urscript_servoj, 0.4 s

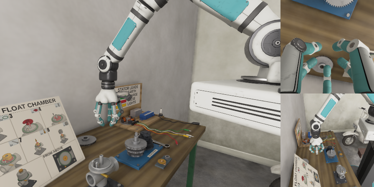R joints -27 45 98 0 38 -45, 554 253 134, -1 0 -100, 31 95 0, 47, tips 0 -32 147, 29 -10 147, 18 25 147, -18 25 147, -30 -10 147. Torso joints 855. Base. Camera -99 594 400, 77 -61 -18, -62 -79 4
servoj([-0.4705, 0.7869, 1.7019, 0.0022, 0.6575, -0.7828])
rq_move(180)
set_thumb([0.000, -0.032, 0.147])
set_index([0.029, -0.010, 0.147])
set_middle([0.018, 0.025, 0.147])
set_ring([-0.018, 0.025, 0.147])
set_little([-0.030, -0.010, 0.147])
set_torso([0.855])
set_base([0.000, 0.000, 0.0000])

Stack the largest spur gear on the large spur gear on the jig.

servoj([-0.4662, 1.0460, 1.2682, 0.0017, 0.8252, -0.7866])
rq_move(179)
set_index([0.030, -0.010, 0.147])
set_middle([0.019, 0.025, 0.147])
set_ring([-0.019, 0.025, 0.147])
set_base([0.000, 0.000, 0.0001])
